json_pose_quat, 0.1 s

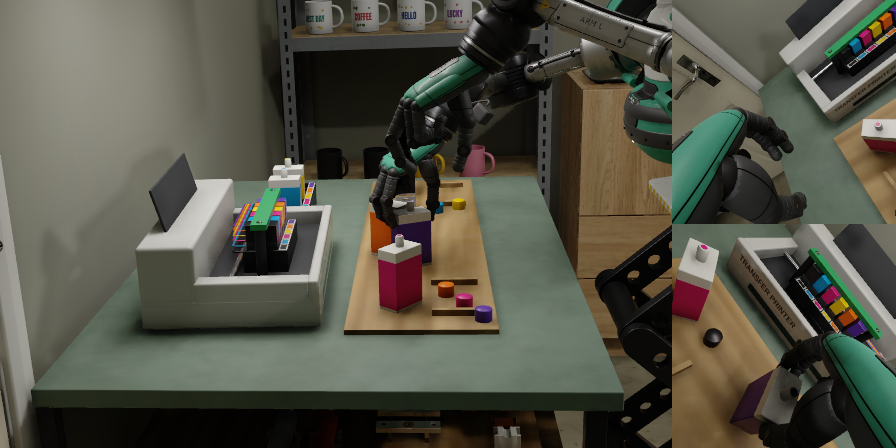R 471 4 89, -1 0 -100, 91 42 -1, 51, tips 15 12 124, 24 78 125, 6 78 125, -10 40 59, -21 40 53. L 431 300 248, 0 0 -100, -100 0 0, 43, tips 15 -18 125, 24 -76 125, 6 -76 125, -10 -40 66, -21 -39 59. Base. Camera 433 1466 528, 10 -95 -29, -99 -9 -4
{"right": {"position": [0.471, 0.004, 0.089], "rotation": [0.003, -0.537, -0.844, 0.002], "gripper": 0.051, "thumb": [0.015, 0.012, 0.124], "index": [0.024, 0.078, 0.125], "middle": [0.006, 0.078, 0.125], "ring": [-0.010, 0.040, 0.059], "little": [-0.021, 0.040, 0.053]}, "left": {"position": [0.431, 0.300, 0.248], "rotation": [0.001, 0.708, -0.707, -0.002], "gripper": 0.043, "thumb": [0.015, -0.018, 0.125], "index": [0.024, -0.076, 0.125], "middle": [0.006, -0.076, 0.125], "ring": [-0.010, -0.040, 0.066], "little": [-0.021, -0.039, 0.059]}, "base": [0.000, 0.000, 0.000]}

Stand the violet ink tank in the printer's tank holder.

{"right": {"position": [0.471, 0.004, 0.102], "gripper": 0.036, "thumb": [0.017, 0.036, 0.120], "index": [0.023, 0.066, 0.123], "middle": [0.006, 0.065, 0.122], "ring": [-0.010, 0.041, 0.057], "little": [-0.021, 0.040, 0.052]}, "left": {"position": [0.431, 0.299, 0.248], "index": [0.023, -0.075, 0.125]}}
